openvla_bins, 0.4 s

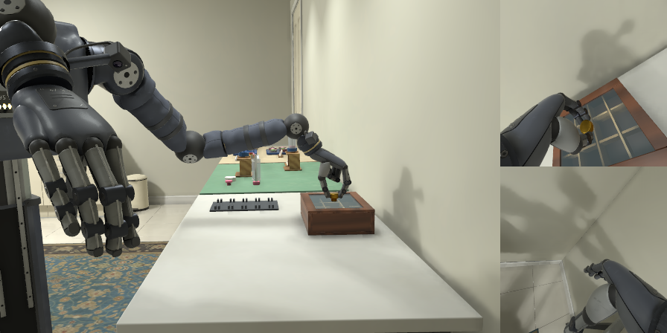R -149 55 402, 3 99 15, 71 8 -70, 96, tips 15 -12 123, 21 106 124, 4 106 125, -13 107 122, -28 104 102. L 241 77 1206, 3 99 14, -100 4 -8, 19, tips 15 -29 124, 24 -63 125, 6 -63 125, -10 -42 56, -22 -42 51. Base. Camera 354, -3 -99 -15

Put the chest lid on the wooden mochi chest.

128 128 128 128 128 128 255 128 128 128 128 128 128 128 128 128 128 128 128 128 128 128 128 128 127 128 128 128 76 126 148 133 130 117 130 128 117 131 128 128 128 128 128 128 128 128 128
